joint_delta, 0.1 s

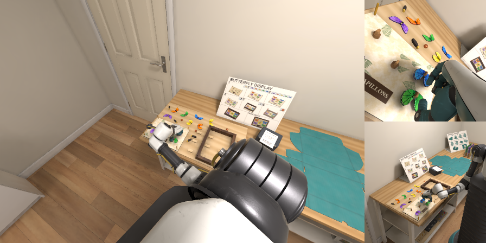R joints 5 4 92 -33 -86 66, 407 -362 55, -7 -5 -100, 37 -93 2, 17, tips 17 24 106, 17 69 107, 6 44 74, -10 40 66, -21 39 59. Torso joints 439. Base. Head -46 49. Camera 46 -59 739, 46 -47 -75, -72 -70 0

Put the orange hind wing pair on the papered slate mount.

R493556532589523425499t500500500i500500500m500500500r500500500l500500500 B500500500
